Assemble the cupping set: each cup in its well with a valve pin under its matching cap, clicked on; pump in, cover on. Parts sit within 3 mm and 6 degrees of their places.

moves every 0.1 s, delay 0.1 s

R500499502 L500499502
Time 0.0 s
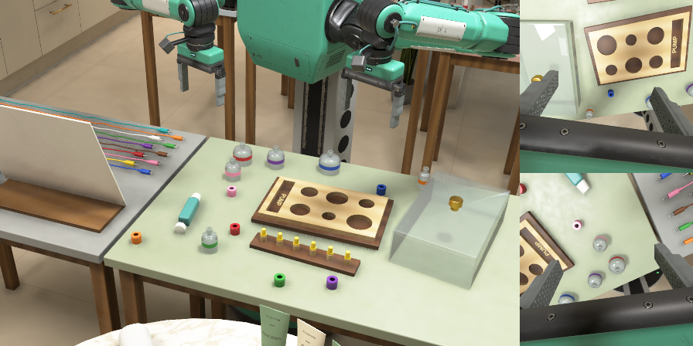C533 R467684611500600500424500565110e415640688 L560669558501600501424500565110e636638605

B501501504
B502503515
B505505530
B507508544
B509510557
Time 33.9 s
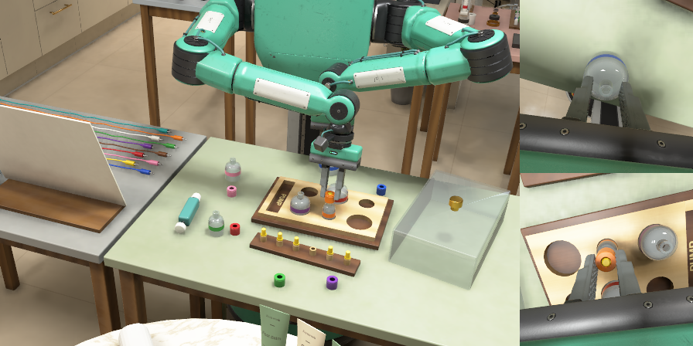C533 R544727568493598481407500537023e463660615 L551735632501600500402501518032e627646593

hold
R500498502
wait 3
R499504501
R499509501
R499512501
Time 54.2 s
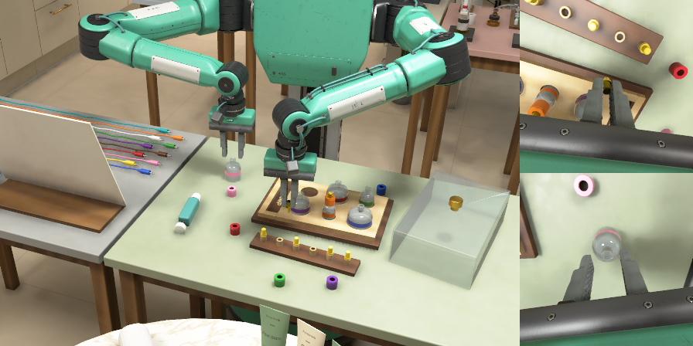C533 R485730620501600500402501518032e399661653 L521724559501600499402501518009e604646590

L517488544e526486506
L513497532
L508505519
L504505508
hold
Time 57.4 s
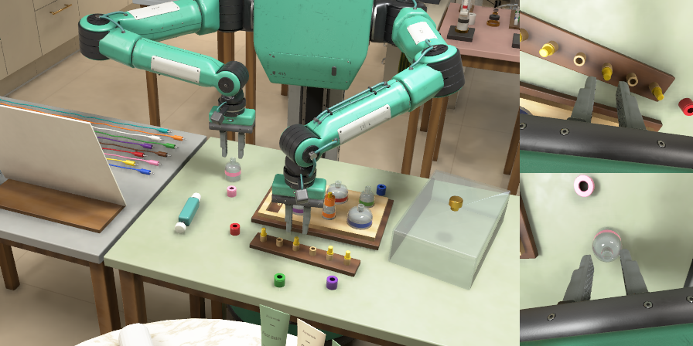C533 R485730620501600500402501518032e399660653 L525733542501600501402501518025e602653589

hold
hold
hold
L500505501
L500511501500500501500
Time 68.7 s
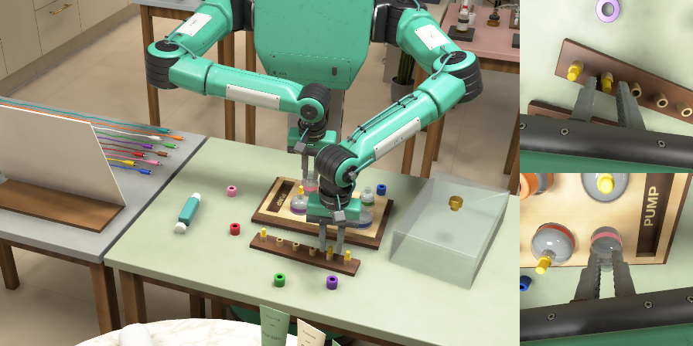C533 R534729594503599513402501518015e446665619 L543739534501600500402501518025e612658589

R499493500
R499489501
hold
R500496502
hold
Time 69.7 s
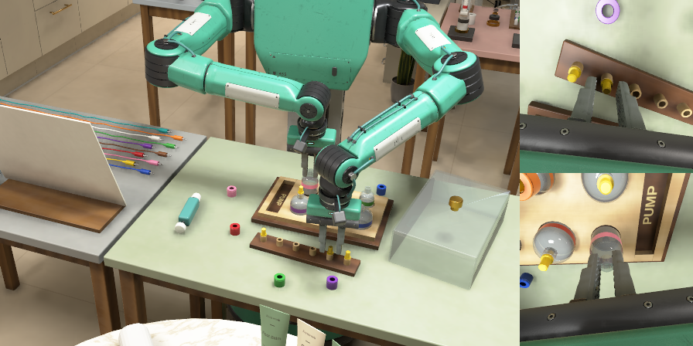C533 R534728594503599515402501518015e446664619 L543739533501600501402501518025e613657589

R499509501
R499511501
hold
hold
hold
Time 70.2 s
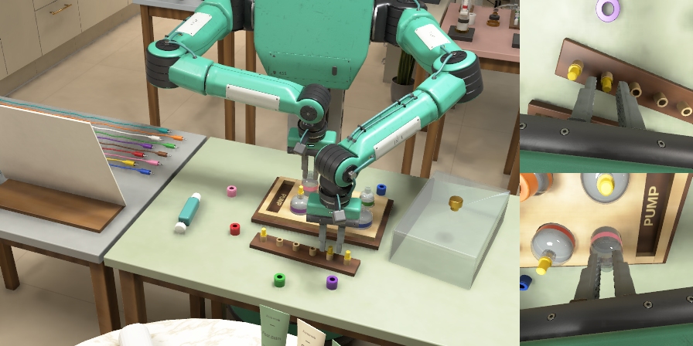C533 R534729594503599515402500518015e446665619 L543739534501600500402501518025e612657589

hold
R499504501
R499497501
R499493501
R499489502
R500491502
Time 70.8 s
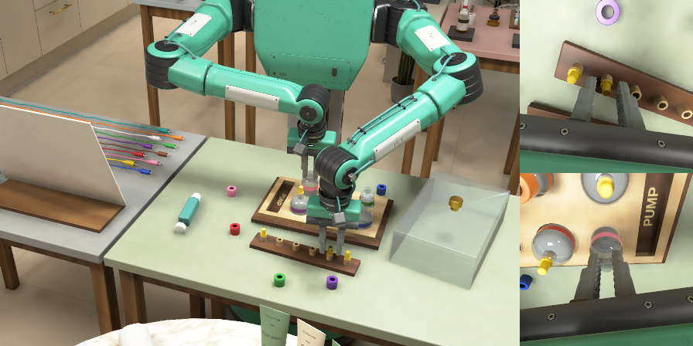C533 R534728593503599516402500519015e446664619 L543740533501600501402501518025e612657589

hold
hold
hold
R499504502
R499509502
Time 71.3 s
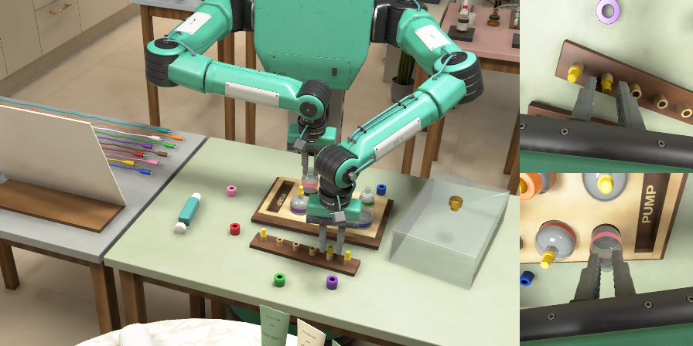C533 R534726593503599516402500518015e446663619 L543739533501600501402501518025e613657589

R500511502
R500509501
R500509501
R500511500
R499511500501500499500
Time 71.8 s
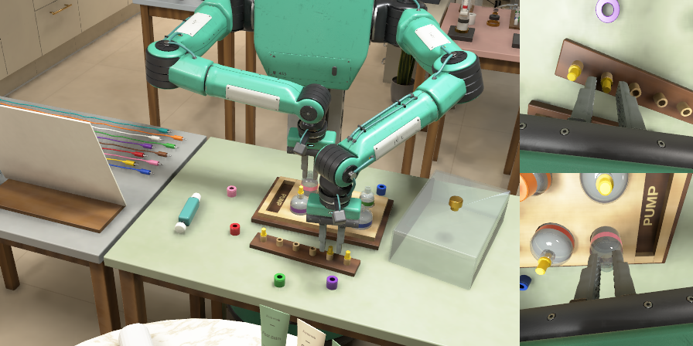C533 R534729594503599515402500519015e446665619 L543739534501600500402501518025e613657589

R499511500
hold
hold
R499504500
R499498500
R499493500
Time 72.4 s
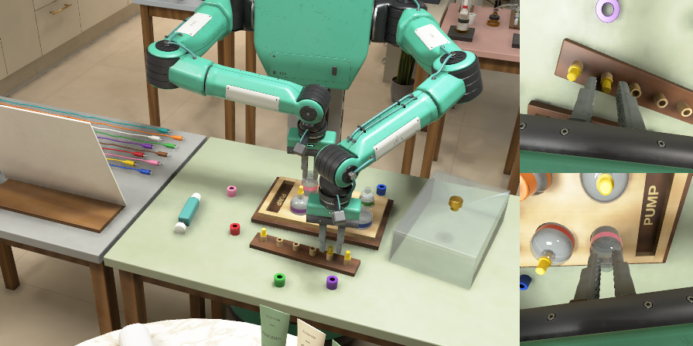C533 R534729594503599516402500519015e446665619 L543739534501600501402501518025e612658589

R500489502
R500491503
hold
hold
hold
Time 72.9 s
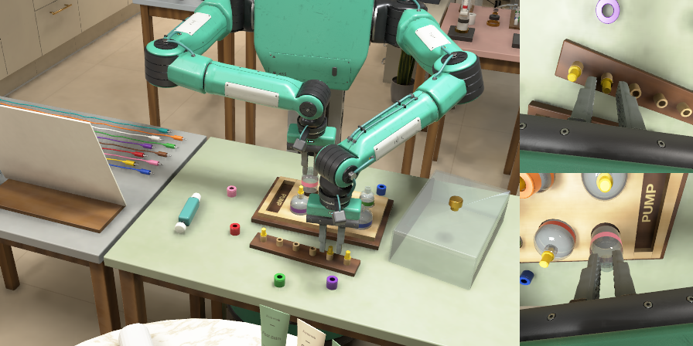C533 R534726594504599516402501518015e446664619 L543739534501600501402501518025e613657589

hold
R500504502501500500500
R500508502
R500510502
R500509501
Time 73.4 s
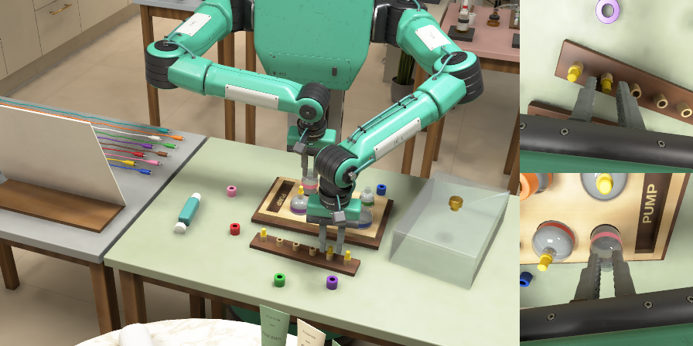C533 R534728594504598517402501519015e446665619 L543739534501600501402501518025e613657589

R500507501
R500505501
R500503501
hold
hold
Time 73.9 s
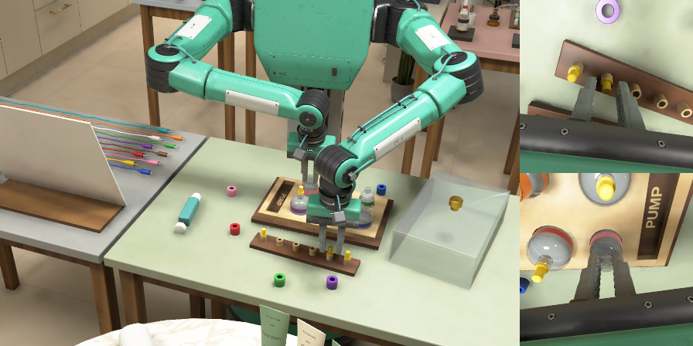C533 R534732594504598517402501518015e446667619 L543739534501600501402501518025e613657589

R500500501500500500525 L500499501500500500483
hold
hold
R499499501
R498492500
R495480498499500500500
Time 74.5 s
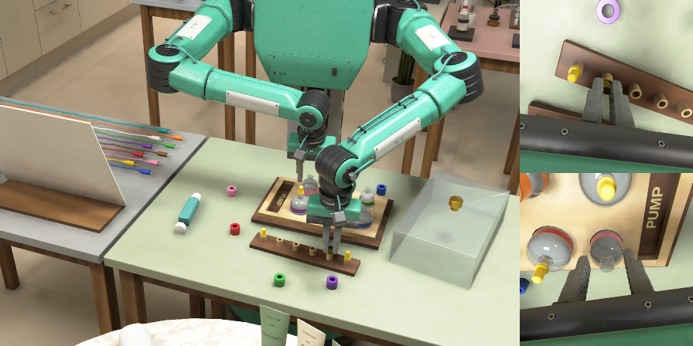C533 R534732594504598517402500518040e447667619 L543739533501600501402501518009e613657589

R484476489497500500500
R467483475496500501500
R453495465495500501500 L499492502
R448507461495500501500e474498511 L499478501e500490501
R449514462495500501500 L505467512e511480503
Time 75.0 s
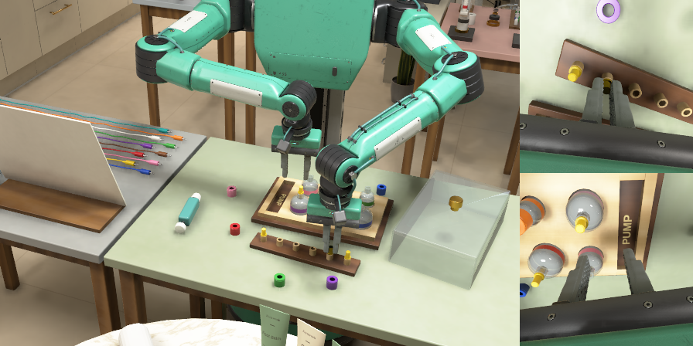C533 R521724584503599512402500518040e438662622 L543738534501600501402501518009e613657589

R450516462495500501500 L515465531e530476508
R452518463494500501500 L524470547e544477513
R455520465494500501500 L529477556e549480517
R464520473496500501500 L530484560500500500500e548485519
R477520483497500501500 L530488560e546488521
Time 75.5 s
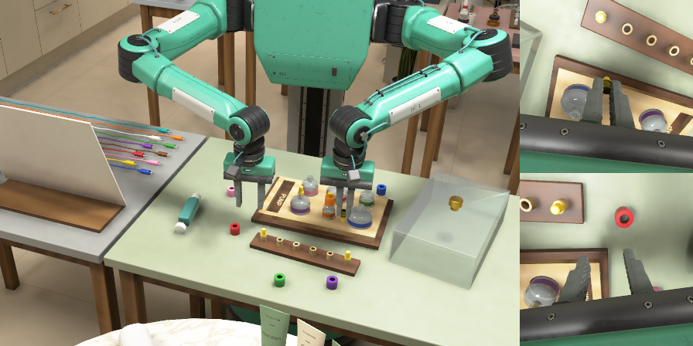C533 R494734565501600503402501518040e428665628 L552723550501600500402501518009e631644594

R489514492 L529490559e543492522
R497506498 L528493557e539496522
R500501501 L523499546e530498518
L515507530
L507509516
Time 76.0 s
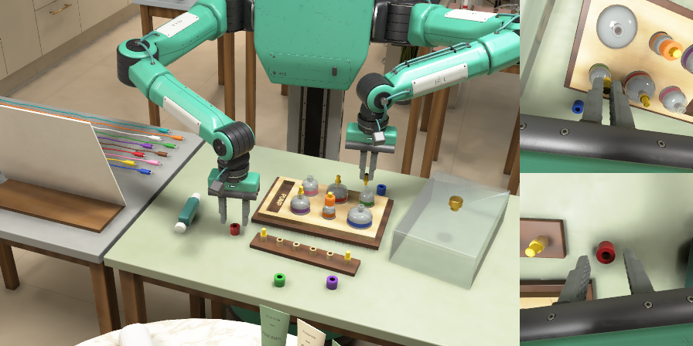C533 R488740560500600500402500518040e427668628 L567719579501600499402501518009e653640605

L502506507
hold
hold
hold
hold
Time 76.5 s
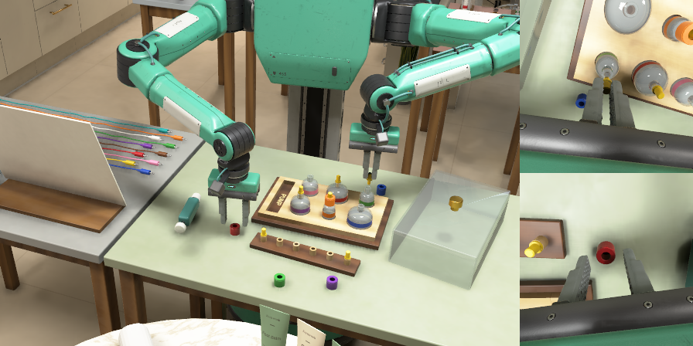C533 R488740560500600501402500518040e427668628 L569722583501600500402501518009e655641606

R500506501 L499502500
R500512501499500501500 L499506500
R500513501 L499509500
R500509500 L499509501
L499508501
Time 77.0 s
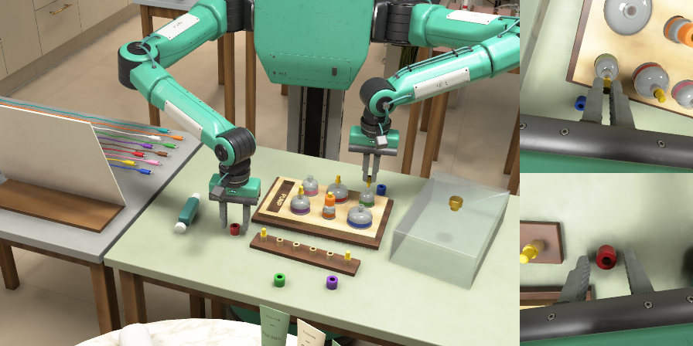C533 R488744560499600500402499518040e428670628 L569724582501600500402501518009e655642606

R499501501 L500507501
hold
hold
hold
R500499501500500500470 L499499501500500500513
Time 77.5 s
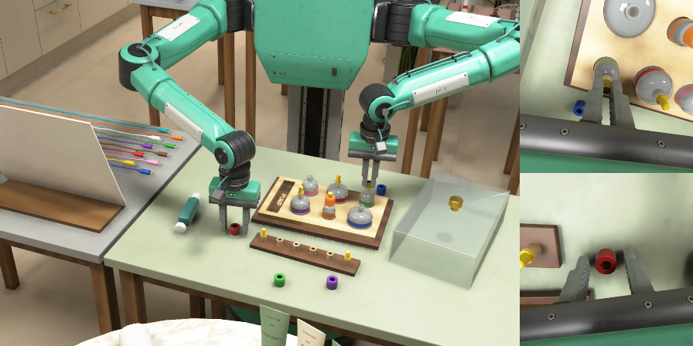C533 R488746560499600500402499518040e428670628 L569727582501600500402501518009e654644605

hold
hold
hold
R500493502 L500494500
R501481502 L501484496
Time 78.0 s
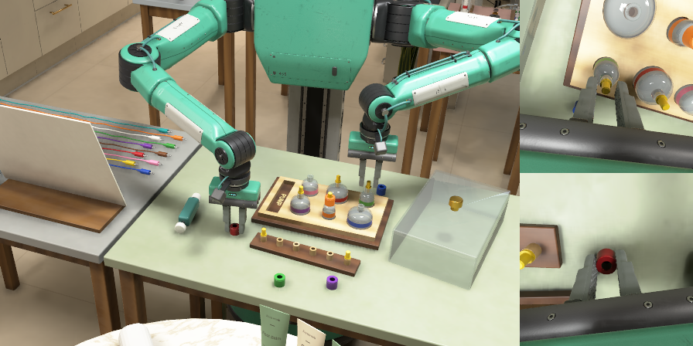C533 R488746560499600500402499518023e428670628 L569727582501600501402501518022e654644605

R505467504 L504476483
R514455508 L508476466e497492500
R526455514 L512481453e494495497
R538462519 L513485446e491500494
R546474523 L513489445e487503491
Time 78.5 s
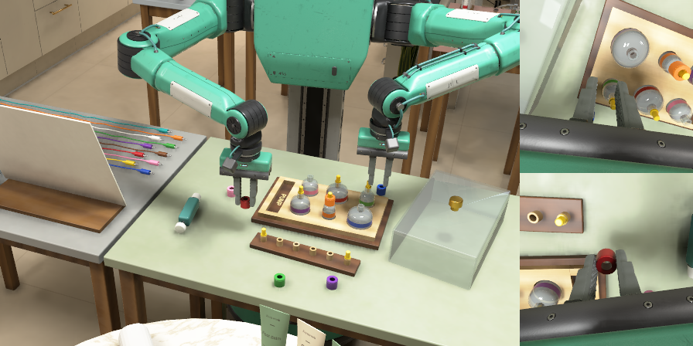C533 R496727564499600499402499518023e428662627 L573717566501600501402501518022e654640606

R551483525 L512490443e483503489
R553488526501500499500 L512492445499501500500e479502487
R553490527 L511497450
R553491527 L509502462
R553492527 L505508477
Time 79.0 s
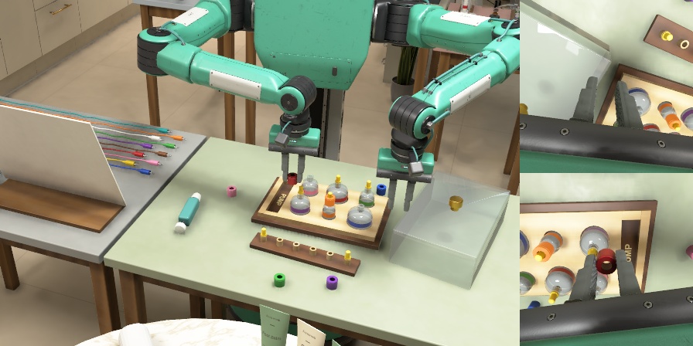C533 R524719576500600500402500518023e442657621 L578714537500600501402500519022e646642601

R552493527 L502509489
R547496525 L500504497
R537501519
R523508512
R510509506
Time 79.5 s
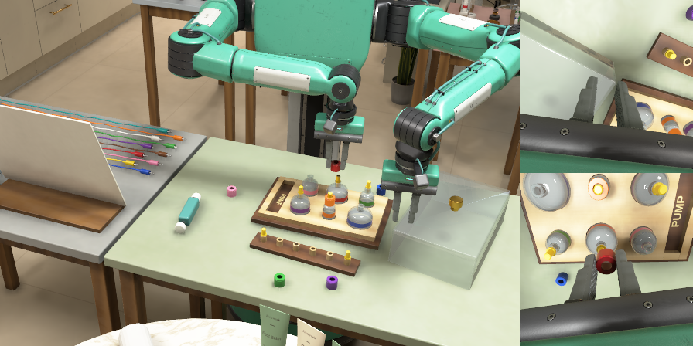C533 R549718587499600500402499518023e460656615 L580716532501600500402500519022e642644599

hold
hold
hold
hold
hold
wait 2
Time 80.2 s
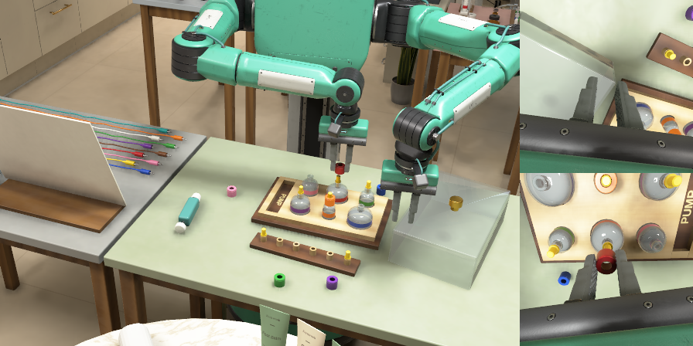C533 R551720587500600500402500518023e462657615 L579716532501600500402501519022e642644599

L499498502
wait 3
R499507501 L499499501
R498514501499500500500
R498516501
R499511501
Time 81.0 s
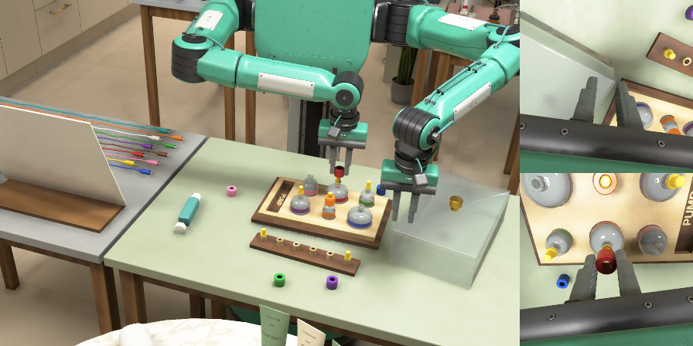C533 R550723587500600500402500518023e462659615 L579716532501600500402501519022e642644599

R500507501
R500506501
hold
hold
hold
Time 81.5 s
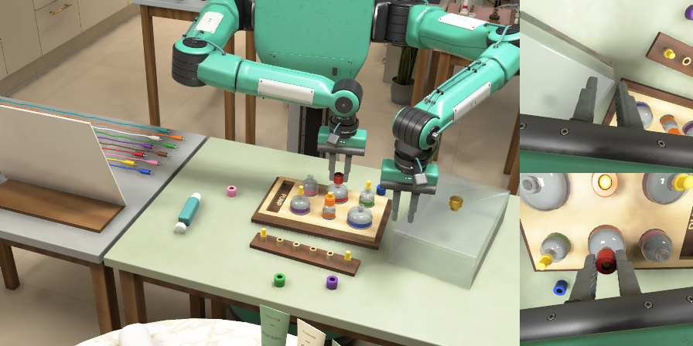C533 R550727587500600500402500518023e463661615 L579716532501600500402501519022e642644599

R499500501
R499497501
hold
hold
R499501502
R499503502
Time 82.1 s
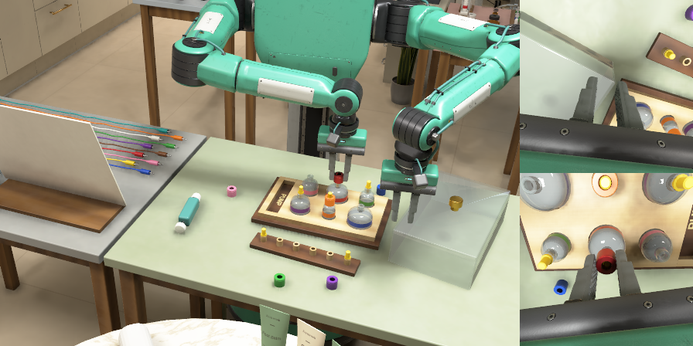C533 R550726587500600500402500518023e462661615 L579716532501600500402501519022e642644599

R499503501
R499501501
hold
hold
R499504501
R499509501
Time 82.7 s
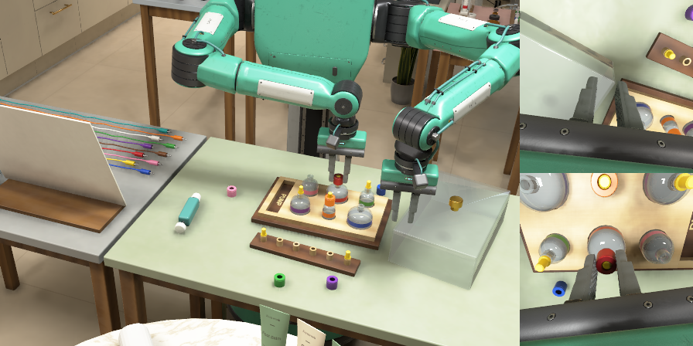C533 R550728587500600500402500518023e462662615 L579716532501600500402501519022e642644599

R499512501
R499510501
R499512501
R499513501
R499513501
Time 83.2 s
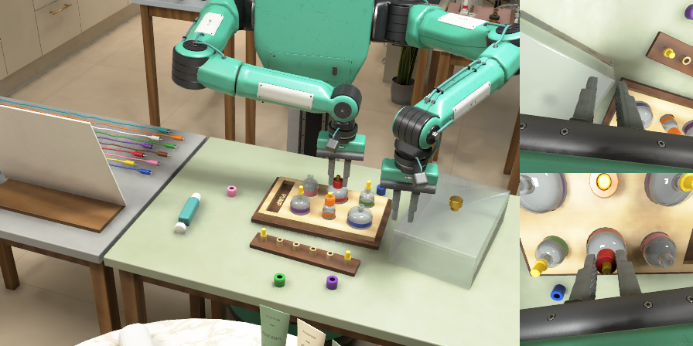C533 R550730587500600499402500518023e463663615 L579716532501600500402501519022e642644599

R499510501
R499503501
R499497501
R499495501
hold
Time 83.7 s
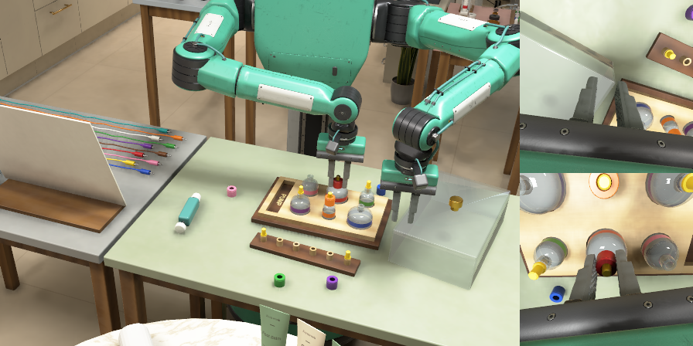C533 R550731587500600500402500518023e463664615 L579717532501600500402501519022e642645599

hold
hold
R499499501500500500513 L499499501500500500503
hold
hold
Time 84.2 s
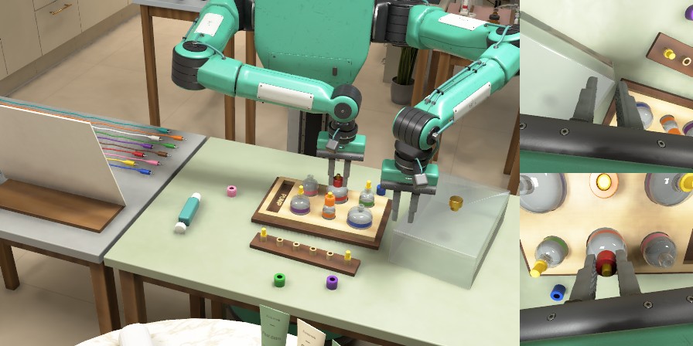C533 R550730587500600500402500518028e462663615 L579716532501600500402501519025e642644599

hold
R499497501 L498498502
R498486501 L491497501
R494474501 L480499499
R478468499 L465511498e470507486
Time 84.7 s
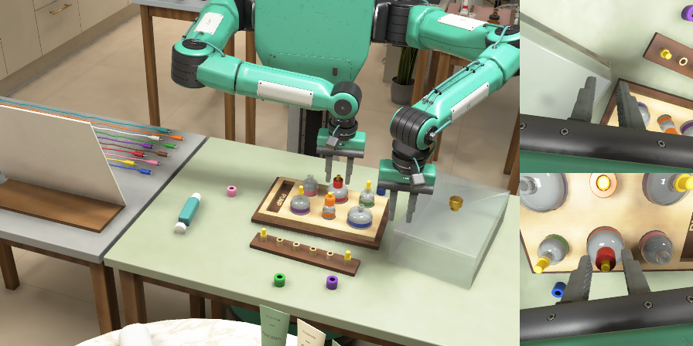C533 R550727587500600500402500518036e462662615 L577716532500600500402500519025e641644598

R461469496 L453524497500499500500e460512483
R447481494500501500500 L451530496e457517483
R440495494 L457530496e460519486
R438504493 L470526498
R439509493e453504520 L484519500
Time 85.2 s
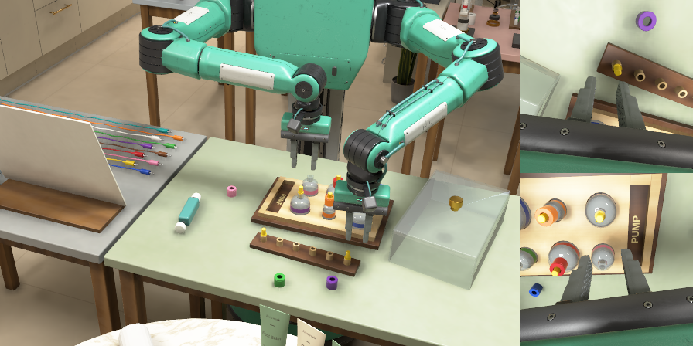C533 R525717585500600499402500519036e443656620 L554730530501600501402501518025e623650591

R439511494e455504522 L494510500
R439510494 L499503501
R442512494
R449515494
R465516496
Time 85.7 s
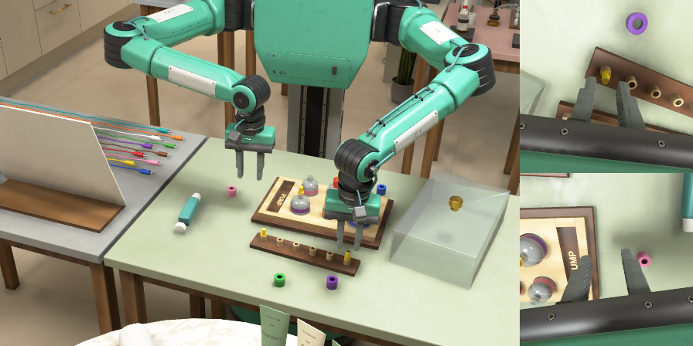C533 R494724582500600500402500519036e419658633 L552734530501600500402501518025e619653590

R482515498500501500500
R493509500
hold
R501499501
hold
hold
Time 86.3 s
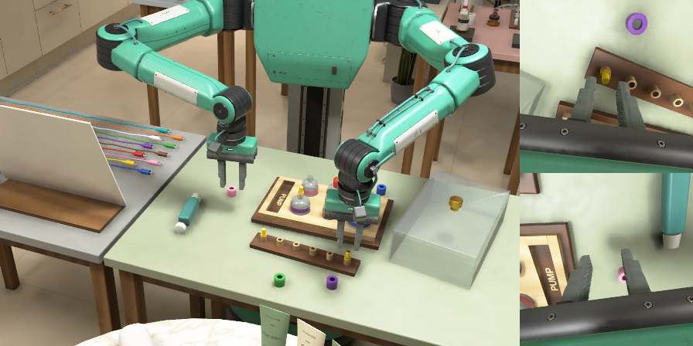C533 R486729581500600500402500520036e413661638 L552734530501600500402500518025e619653590

hold
R501499501
L501499501
R501499501
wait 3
L500506501
L501512501
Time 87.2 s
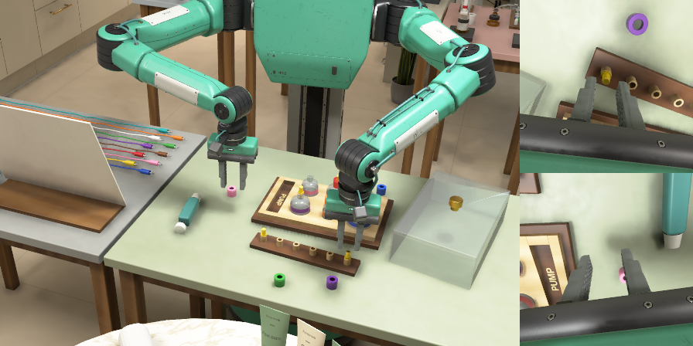C533 R486729581500600500402500520036e414661638 L552734530501600500402500518025e619653590

L501513501
L500509500
hold
hold
hold
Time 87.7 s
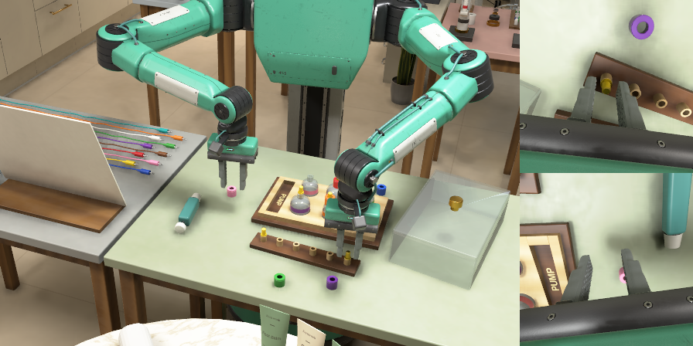C533 R486729581500600500402500520036e414661638 L552739530501600500402500518025e618656590

hold
L501499501500500499483
hold
hold
hold
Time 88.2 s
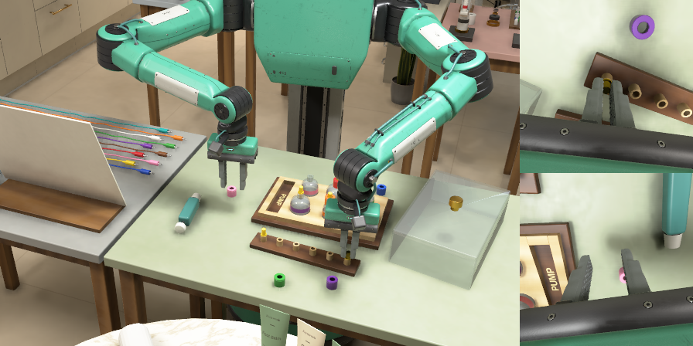C533 R486729581500600500402500520036e414661638 L552739530501600500402501518009e618656590

L500497502
L500487502500500500497
L501476504
L505469518
L510467536e529476510
L514471548e536475514
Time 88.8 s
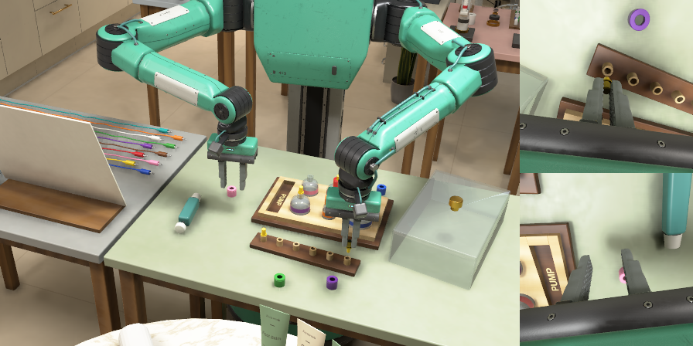C533 R486729581500600500402500520036e414661638 L553731533502600500402501518009e622652591

L515476553e537480516
L515483552e534486516
L513489547e528491514
L509497534e518497509
L505505521e509501504
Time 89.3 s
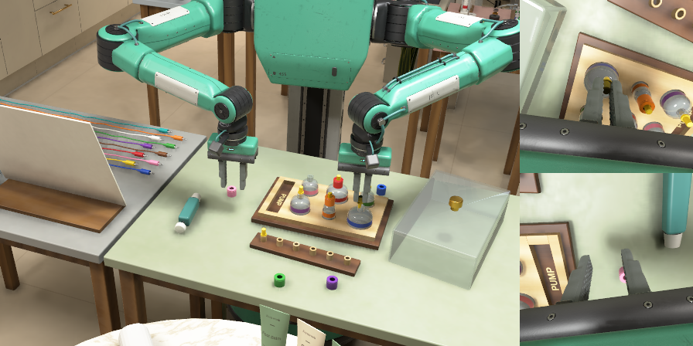C533 R486729581500600500402500520036e414662638 L561720558501600500402501518009e641641599

L502506510
hold
hold
hold
L500502501
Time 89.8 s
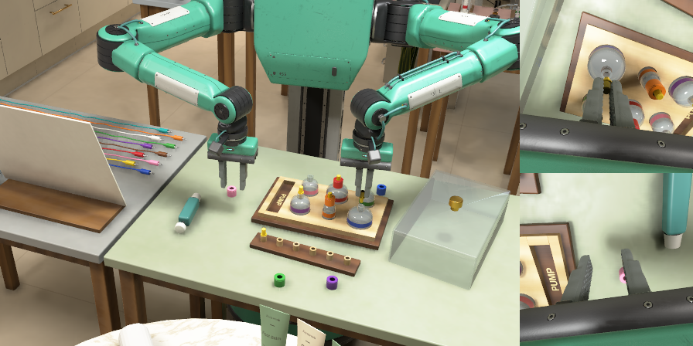C533 R486729581500600500402500520036e414662638 L562721563501600501402501518009e644641600

L500506501
L500509501
L500510500
L500509501
L500506501
